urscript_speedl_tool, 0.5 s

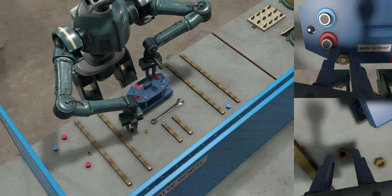R -81 1519 973, 0 100 0, 92 0 39, 31. L 13 1409 1230, 0 100 0, -90 0 -44, 25. Base. Camera 2364, 0 80 61, 100 0 0

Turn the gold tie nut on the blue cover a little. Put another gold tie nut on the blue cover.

speedl(in_tool([0.000, 0.000, 0.023, 0.00, 0.00, 0.02]), a=5) # right
rq_move(182) # right
speedl(in_tool([0.000, 0.000, 0.005, 0.00, 0.00, -1.23]), a=5) # left
rq_move(197) # left
set_base([0.000, 0.000, 0.000])
